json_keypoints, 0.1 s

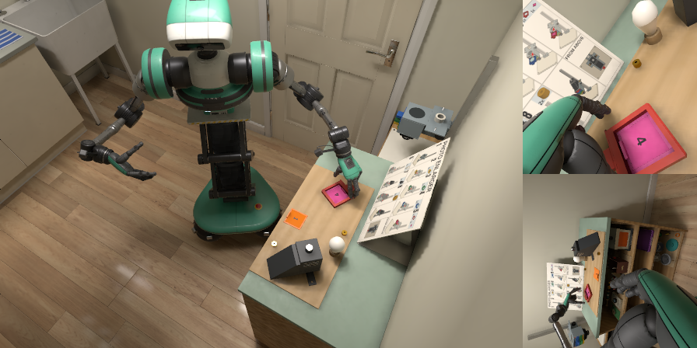R 346 -250 1103, -22 96 16, 71 27 -65, 96, tips 15 -12 123, 21 106 124, 4 106 125, -13 107 122, -28 104 102. L 393 505 915, 1 0 -100, -90 -43 -1, 96, tips 15 12 123, 23 -104 125, 7 -106 126, -10 -40 66, -22 -39 60. Base. Camera 1150 178 2064, -59 0 -81, 5 100 -4
{"right": {"points": [372.6, -365.3, 1083.8, 305.4, -265.3, 1140.9, 387.5, -234.2, 1065.2], "thumb": [14.9, -12.1, 123.0], "index": [21.1, 105.7, 124.2], "middle": [3.9, 106.3, 125.3], "ring": [-12.5, 106.7, 121.6], "little": [-28.2, 104.4, 102.2]}, "left": {"points": [392.4, 504.8, 1034.8, 341.0, 479.8, 914.4, 445.8, 529.5, 915.2], "thumb": [15.2, 12.5, 122.9], "index": [23.1, -103.9, 124.9], "middle": [6.5, -106.0, 125.7], "ring": [-9.9, -40.1, 65.8], "little": [-21.6, -38.8, 59.5]}, "base": [0.0, 0.0, 0.000]}

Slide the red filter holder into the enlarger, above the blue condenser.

{"right": {"points": [372.7, -365.3, 1083.8, 305.5, -265.3, 1140.9, 387.7, -234.2, 1065.2], "thumb": [14.9, -12.0, 123.1], "index": [21.1, 105.6, 124.3]}, "left": {"points": [392.6, 504.8, 1034.5, 341.1, 479.4, 914.2, 445.7, 529.6, 914.8], "thumb": [15.2, 12.6, 123.4], "index": [23.3, -105.8, 124.2], "middle": [6.3, -105.4, 125.7], "ring": [-10.0, -40.3, 65.2], "little": [-21.4, -38.8, 59.5]}, "base": [0.1, 0.0, 0.000]}
